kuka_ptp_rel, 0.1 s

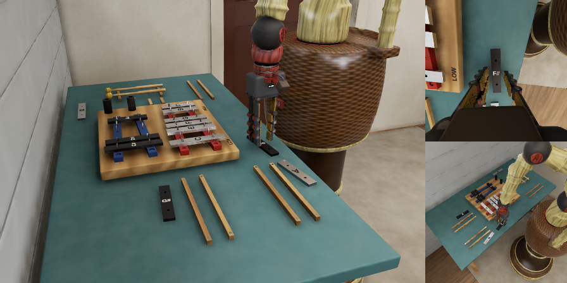R joints -23 11 51 108 0 11 118, 375 147 35, 0 0 -100, -100 9 0, 36. Torso joints 270. Base. Camera 968 864 488, -46 -76 -46, -85 52 -1

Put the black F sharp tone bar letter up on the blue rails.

PTP_REL {A1 -0.12, A2 0.52, A3 0.26, A4 -0.39, A5 0.03, A6 -0.39, A7 0.09}
